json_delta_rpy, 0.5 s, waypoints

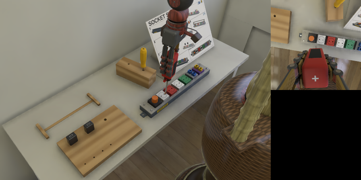R 336 200 242, 0 2 -100, 48 -88 -2, 41. Base. Camera -268 649 879, 62 -31 -72, -44 -90 0

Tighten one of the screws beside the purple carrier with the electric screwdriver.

{"arm": {"position": {"x": 47.5, "y": -187.2, "z": 1.8}, "rotation": {"roll": -0.9, "pitch": -0.4, "yaw": 1.2}, "grip": 0.24}, "base": {"forward": -0.1, "left": 0.3, "turn_left": 0.0}}
